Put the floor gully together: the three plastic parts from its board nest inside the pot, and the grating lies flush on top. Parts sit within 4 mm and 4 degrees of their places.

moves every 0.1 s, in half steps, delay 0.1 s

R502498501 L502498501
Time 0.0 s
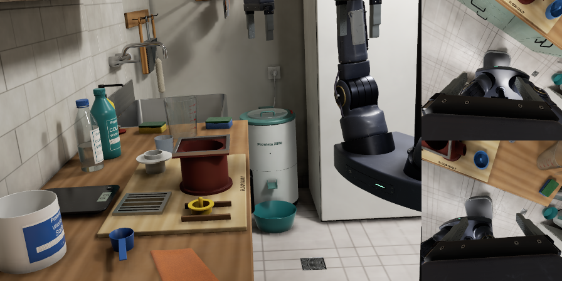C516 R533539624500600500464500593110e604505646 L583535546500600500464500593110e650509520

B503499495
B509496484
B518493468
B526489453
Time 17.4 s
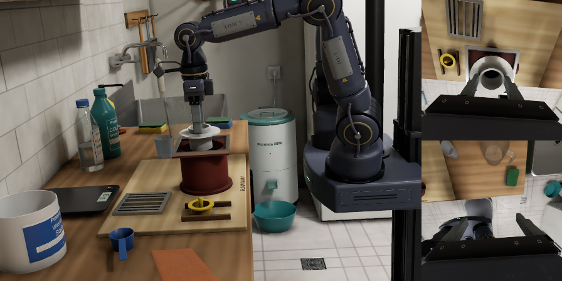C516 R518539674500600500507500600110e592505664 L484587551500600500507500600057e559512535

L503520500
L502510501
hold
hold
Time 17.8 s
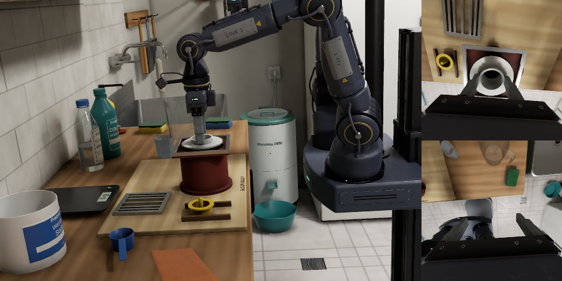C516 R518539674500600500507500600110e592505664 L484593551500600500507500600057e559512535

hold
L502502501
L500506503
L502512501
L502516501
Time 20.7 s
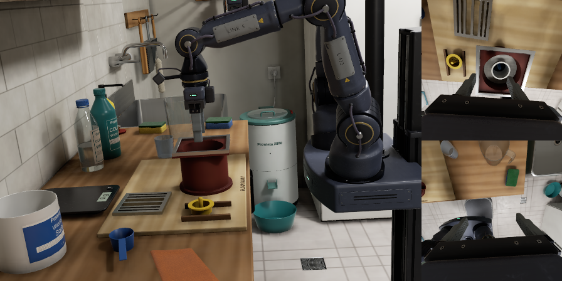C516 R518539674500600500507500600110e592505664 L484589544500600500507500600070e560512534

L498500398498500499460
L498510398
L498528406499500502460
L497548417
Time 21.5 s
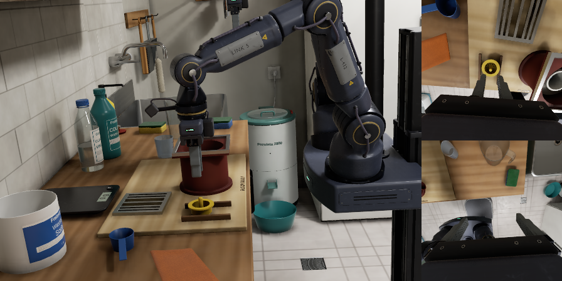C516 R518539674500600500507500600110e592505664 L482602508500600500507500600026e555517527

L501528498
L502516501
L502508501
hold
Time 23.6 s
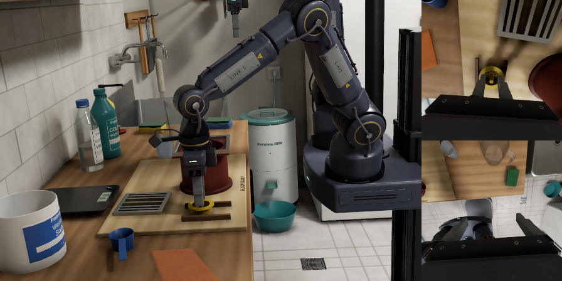C516 R518539674500600500507500600110e592505664 L482617508499600500507500600026e549520526

L502496501500500500500
hold
L502498501
hold
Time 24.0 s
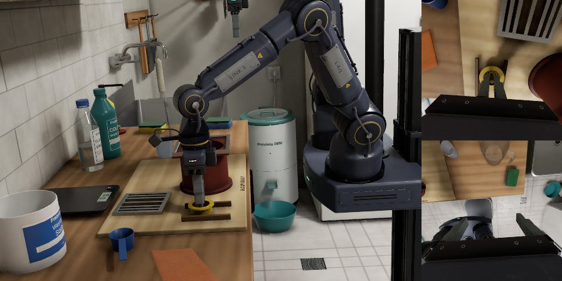C516 R518539674500600500507500600110e592505664 L482617508500600500507500600009e549520526

L502496501
L502478501
L502454501
L503426507
L504404515
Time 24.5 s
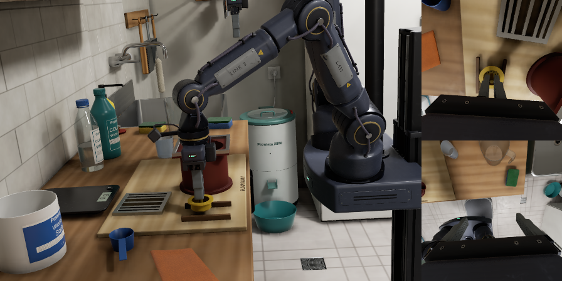C516 R518539674500600500507500600110e592505664 L482614508500600500507500600009e551519526

L504396530
L504398547
L505418572
L507442591
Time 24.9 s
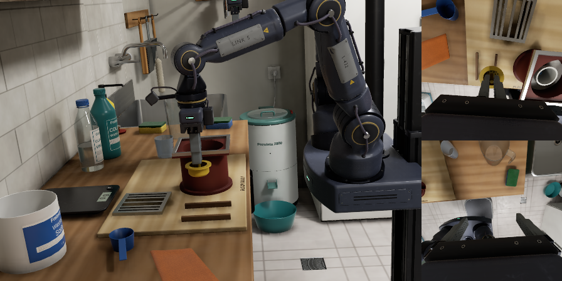C516 R518539674500600500507500600110e592505664 L482592514499600500507500600009e558515528

L505466607
L506488609
L507502601
L508506586
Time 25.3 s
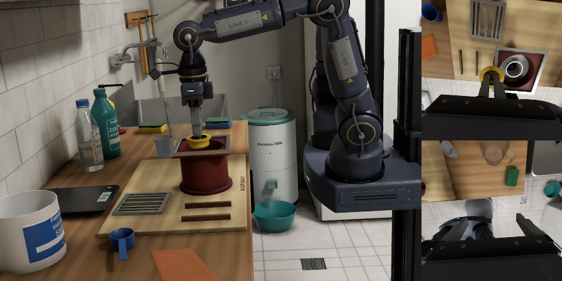C516 R518539674500600500507500600110e592505664 L483584532500600500507500600009e561512532

L505510565
L502512546
L503512524
L502510511
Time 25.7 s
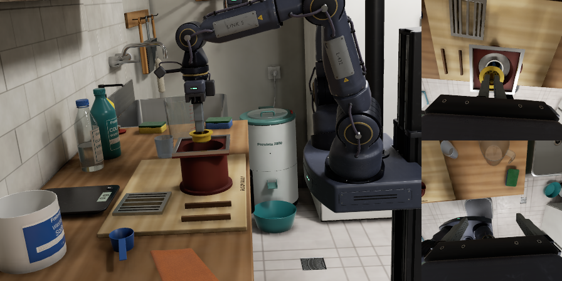C516 R518539674500600500507500600110e592505664 L484586550500600499507501600009e560512535

hold
hold
L503498500
hold
hold
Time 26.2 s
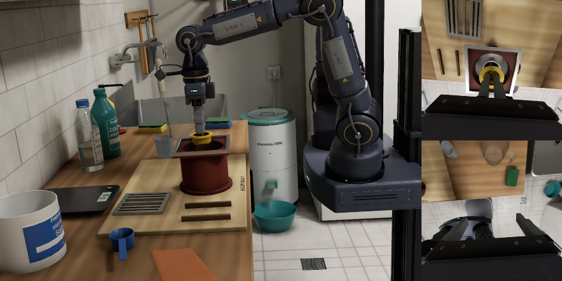C516 R518539674500600500507500600110e592505664 L484587551500600500507500600009e560512535

hold
L501514498
L501530498
L501534498
L500528500
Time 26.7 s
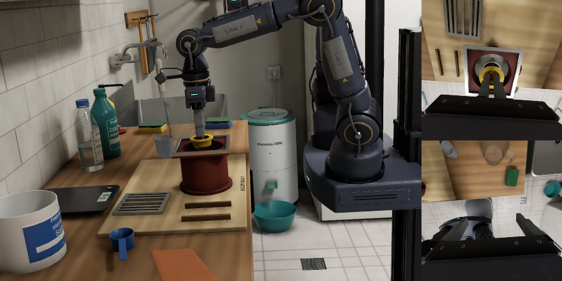C516 R518539674500600500507500600110e592505664 L484591551500600500507500600009e559512535

L502526501
L503524500
L501520498
L503518500
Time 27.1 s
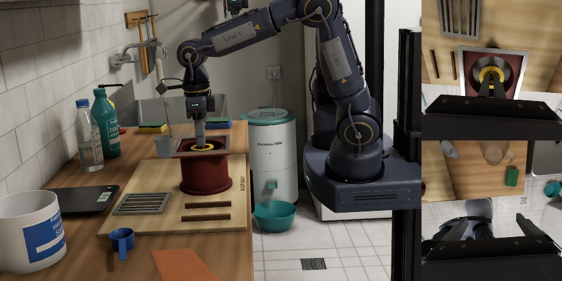C516 R518539674500600500507500600110e592505664 L484597551500600500507500600009e557513535

L502514501
L502510501
hold
hold
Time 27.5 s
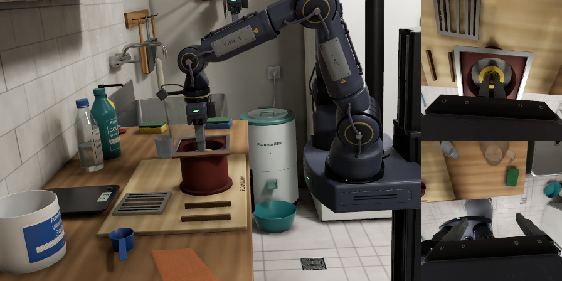C516 R518539674500600500507500600110e592505664 L484600551500600500507500600009e556513536

hold
L503498500500500500517
hold
hold
hold
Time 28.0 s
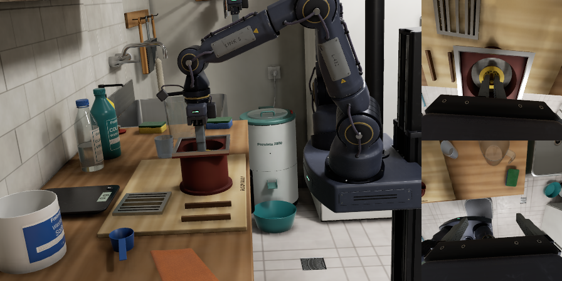C516 R518539674500600500507500600110e592505664 L484600551500600500507500600009e556513536

hold
hold
L502490501
L502472501
L489460492
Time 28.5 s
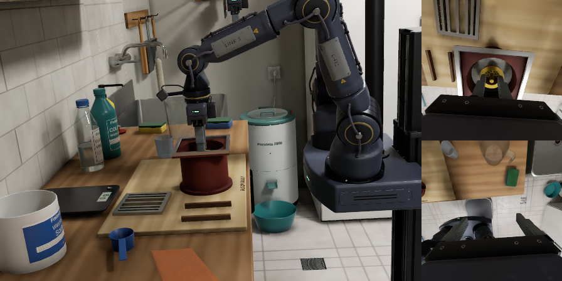C516 R518539674500600500507500600110e592505664 L484600551500600500507500600026e556513536

L466458476500502500500
L440470460500502500490
L421482449500502500500
L414492442500502500500
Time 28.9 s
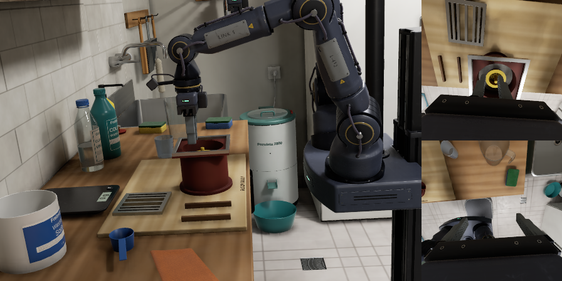C516 R518539674500600500507500600110e592505664 L479592548500600500508500600026e553515536

L412500441500502500500
L413512443499502502500
L418526447499504502500
L432540457
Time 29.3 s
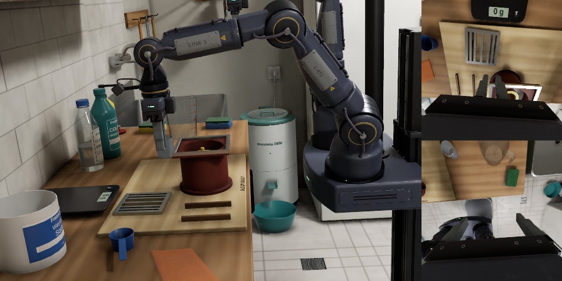C516 R518539674500600500507500600110e592505664 L458592535501600500510500600016e536525536

L451552468499502502500
L472552480499502502500
L487544491
L497532498
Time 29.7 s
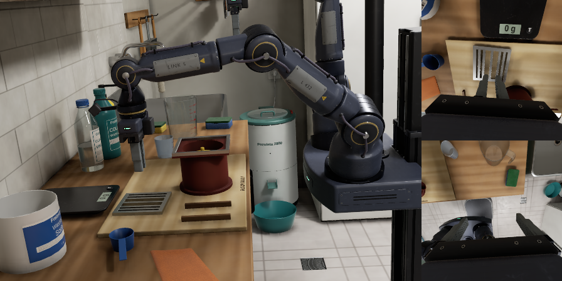C516 R518539674500600500507500600110e592505665 L447602527501600500512500599016e524536535

L501518498
L503508500
hold
hold
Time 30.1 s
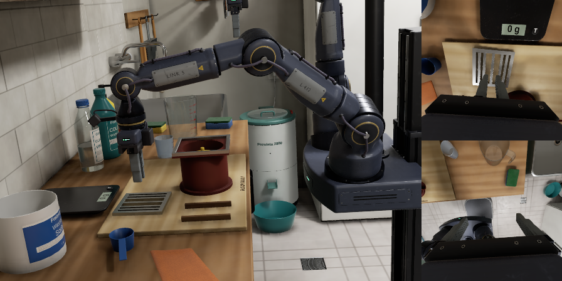C516 R518539674500600500507500600110e592505665 L446608527500600500512500599016e523538535

hold
L502512501
L502528501
L503546500
L503552500
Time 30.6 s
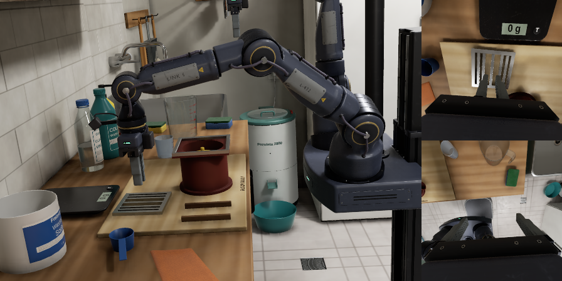C516 R518539674500600500507500600110e592505664 L446611527500600500512500599016e523538535

L503548500
L502536501
L502524501
L502518501
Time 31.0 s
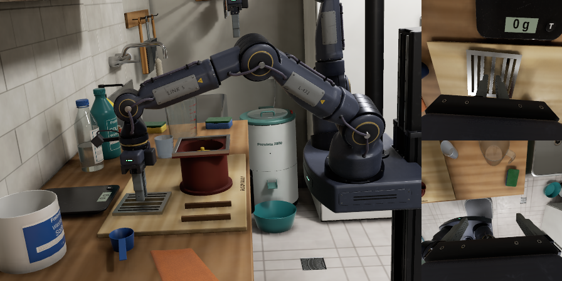C516 R518539674500600500507500600110e592505664 L446620527500600500512500599016e521541534

L503510500
hold
hold
L502498501500500500484
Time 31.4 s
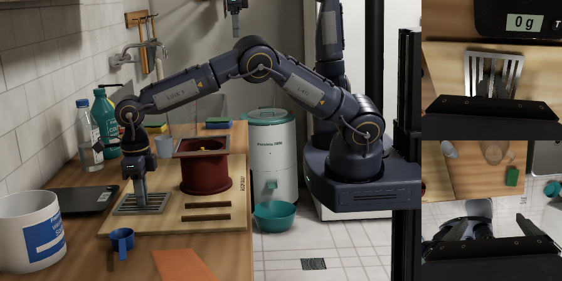C516 R518539674500600500507500600110e592505665 L446623527500600500512500599016e521541534

hold
hold
hold
hold
hold
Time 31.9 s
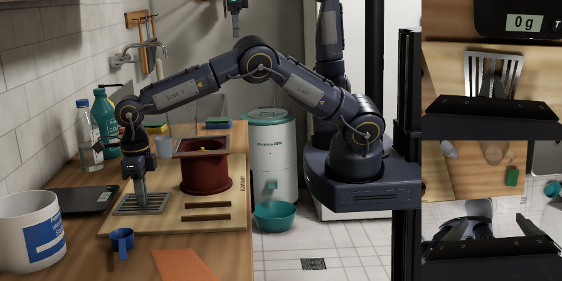C516 R518539674500600500507500600110e592505665 L446623527500600500512500599008e521542534

L503494500
L503480500
L503458500
L502426501
L500404503
L500388503500498503500
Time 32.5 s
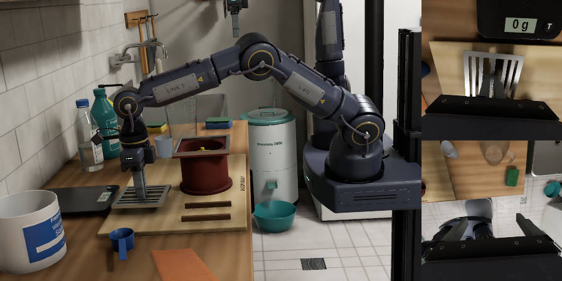C516 R518539674500600500507500600110e592505665 L446616527500600500512500599008e522539534

L503388502
L513394506500498500500
L524400515
L551428531500498500500
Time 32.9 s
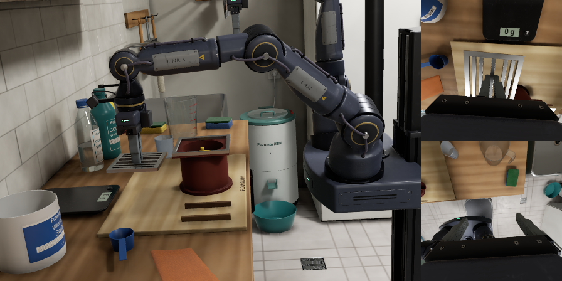C516 R518539674500600500507500600110e592505665 L447594527500600500511500599008e525535536

L575460546500498500500
L590482556500498500500
L592492557500498500500
L592500557
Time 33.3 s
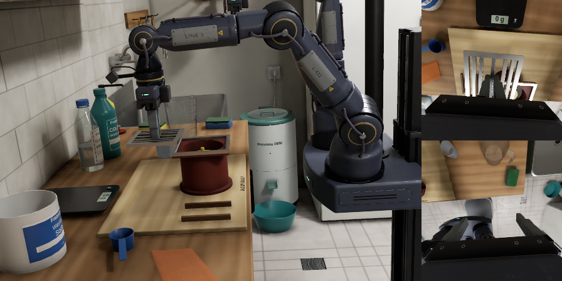C516 R518539674500600500507500600110e592505665 L460584536499600500509500600008e539522537

L588504555501498498500
L574510547501498498500
L559516537
L543522526
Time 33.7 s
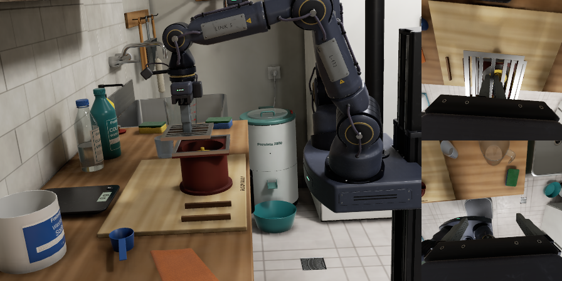C516 R518539674500600500507500600110e592505664 L478586547499600500508500600008e555514536

L526522516500498500500
L513514509
L507508505
hold
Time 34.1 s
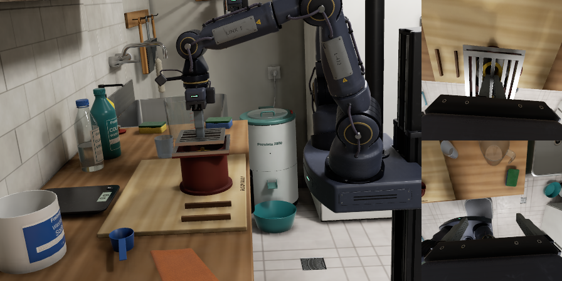C516 R518539674500600500507500600110e592505664 L484591551500600500507500600008e559512535

hold
L501496498
hold
hold
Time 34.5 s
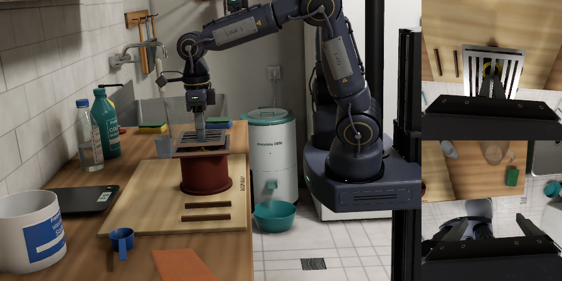C516 R518539674500600500507500600110e592505664 L485592551500600500507500600008e559512535

hold
L502504501
L499512502
L500514500
L503512500
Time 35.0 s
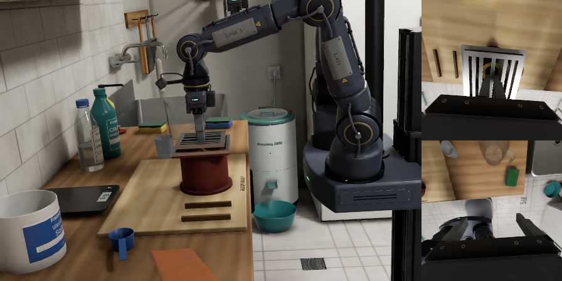C516 R518539674500600500507500600110e592505664 L484593551500600500507500600008e558513535

L503508500
L502506501
hold
hold
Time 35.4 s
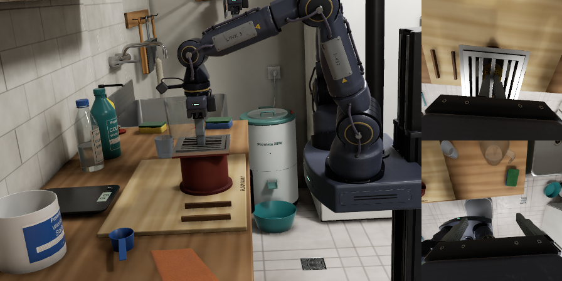C516 R518539674500600500507500600110e592505664 L484596551500600500507500600008e557513535

hold
L500500500500500503510
L500500500500500503508
hold
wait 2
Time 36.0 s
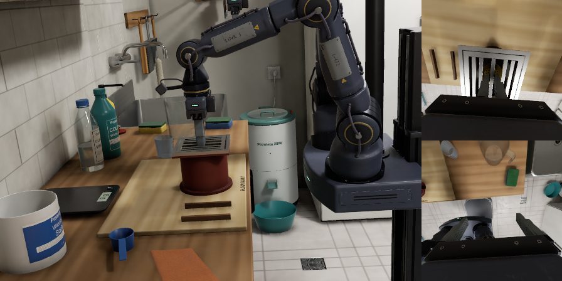C516 R518539674500600500507500600110e592505664 L484596551500600500507500600016e557513536

L504498501500500500500
L504494501
L503480500
L503460500500500500540
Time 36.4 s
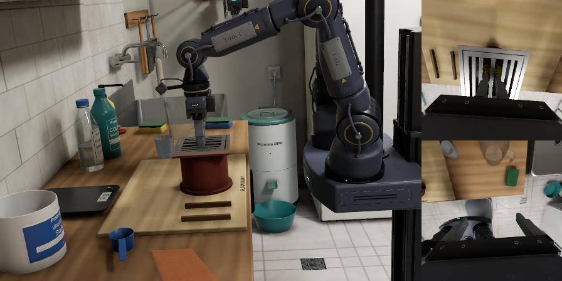C516 R518539674500600500507500600110e592505664 L484596551500600500507500600016e557513536

L510432500500500500540
L522416501500500500540
L544412497500500500540
L565424495500500500540
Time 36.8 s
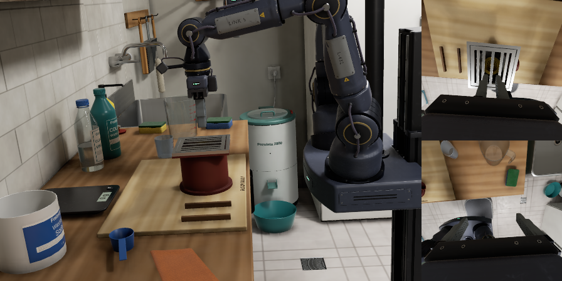C516 R518539674500600500507500600110e592505664 L487581551500600500507500600024e562511535

L574446496500500500529
L571464496
L558478497
L541486497
